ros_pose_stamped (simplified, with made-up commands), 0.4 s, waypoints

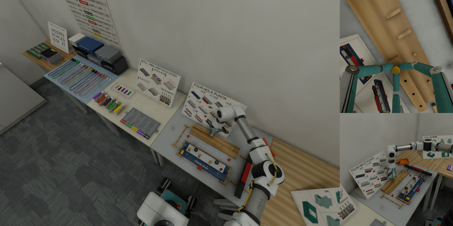R 639 -6 51, 0 0 -100, -49 87 0, 13, tips 0 -14 199, 11 6 199, -11 6 199. Base. Camera 93 32 1044, 45 29 -85, 54 -84 0
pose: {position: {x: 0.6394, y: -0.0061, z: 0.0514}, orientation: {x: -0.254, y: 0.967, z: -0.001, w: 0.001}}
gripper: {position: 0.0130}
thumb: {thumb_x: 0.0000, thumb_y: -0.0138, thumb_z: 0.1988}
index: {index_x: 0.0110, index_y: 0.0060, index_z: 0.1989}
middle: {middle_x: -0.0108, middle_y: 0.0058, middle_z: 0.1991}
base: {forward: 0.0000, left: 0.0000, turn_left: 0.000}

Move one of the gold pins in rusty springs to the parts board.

pose: {position: {x: 0.6315, y: -0.0055, z: 0.0688}, orientation: {x: -0.254, y: 0.967, z: -0.001, w: 0.001}}
gripper: {position: 0.0187}
thumb: {thumb_x: 0.0000, thumb_y: -0.0173, thumb_z: 0.1990}
index: {index_x: 0.0144, index_y: 0.0078, index_z: 0.1992}
middle: {middle_x: -0.0131, middle_y: 0.0077, middle_z: 0.1993}
base: {forward: -0.0001, left: 0.0000, turn_left: 0.000}
